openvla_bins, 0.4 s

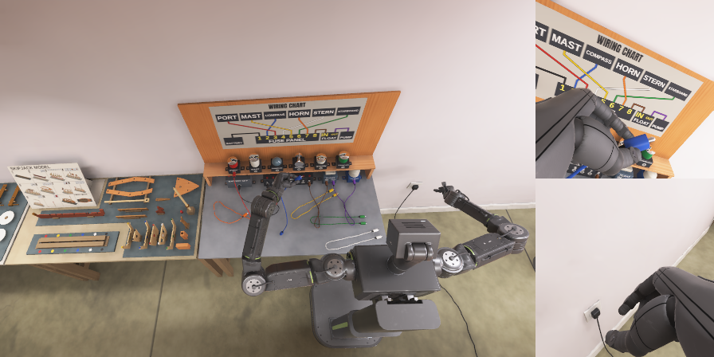R 945 60 1562, -28 0 96, 92 -30 26, 12, tips 13 22 105, 13 57 106, 5 36 62, -9 33 56, -18 33 50. L 112 2 1133, 89 -8 45, 32 81 -49, 3, tips 12 -27 104, 13 -48 105, 6 -37 52, -9 -36 47, -18 -35 43. Base. Camera 1538, -6 -50 -87

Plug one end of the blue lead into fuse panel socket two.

128 128 128 128 128 128 37 128 128 128 128 128 128 128 128 128 128 128 128 128 128 128 86 163 188 117 101 124 0 128 128 128 128 128 128 128 128 128 128 128 128 128 128 128 128 128 128
